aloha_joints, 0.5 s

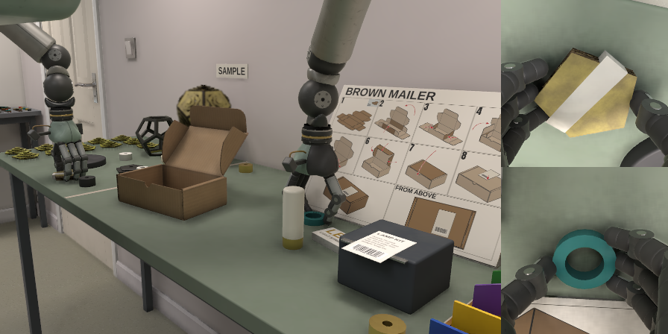R joints 77 53 -117 94 -52 -10 44, 460 -340 18, 0 1 -100, 8 100 1, 46, tips 0 -32 145, 23 25 146, 0 31 147, -23 26 146. L joints 78 66 -123 104 -47 -15 27, 384 391 18, 0 -1 -100, 13 99 0, 77, tips 0 47 145, 23 -38 147, 0 -47 146, -23 -39 147. Torso joints 873. Base. Camera -326 -729 322, 80 56 -23, 57 -82 0
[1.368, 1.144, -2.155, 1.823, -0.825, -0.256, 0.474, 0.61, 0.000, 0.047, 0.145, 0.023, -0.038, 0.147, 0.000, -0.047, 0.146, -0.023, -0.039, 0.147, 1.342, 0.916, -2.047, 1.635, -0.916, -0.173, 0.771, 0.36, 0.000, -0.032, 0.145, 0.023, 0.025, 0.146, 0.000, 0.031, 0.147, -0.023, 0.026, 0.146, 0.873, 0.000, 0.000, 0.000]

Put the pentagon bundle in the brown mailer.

[1.403, 1.173, -2.140, 1.864, -0.875, -0.256, 0.486, 0.49, 0.000, 0.043, 0.145, 0.023, -0.038, 0.146, 0.000, -0.041, 0.146, -0.023, -0.039, 0.147, 1.340, 0.915, -2.048, 1.634, -0.916, -0.174, 0.772, 0.25, 0.000, -0.028, 0.144, 0.023, 0.025, 0.146, 0.000, 0.025, 0.146, -0.023, 0.025, 0.147, 0.873, 0.000, 0.000, 0.000]
